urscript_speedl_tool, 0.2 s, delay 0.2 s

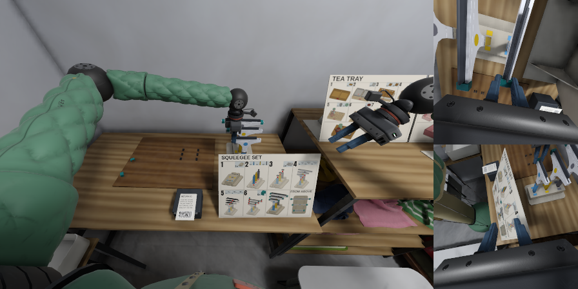R 393 322 347, -62 79 1, 2 0 100, 36. L 84 475 556, 1 100 0, -2 0 -100, 22. Base. Camera 697, 0 68 73, 100 0 0

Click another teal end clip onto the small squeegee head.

speedl(in_tool([0.000, 0.000, 0.000, 0.00, 0.00, 0.00]), a=5) # right
rq_move(172) # right
speedl(in_tool([0.000, 0.000, 0.000, 0.00, 0.00, 0.00]), a=5) # left
rq_move(166) # left
set_base([0.000, 0.000, 0.00])
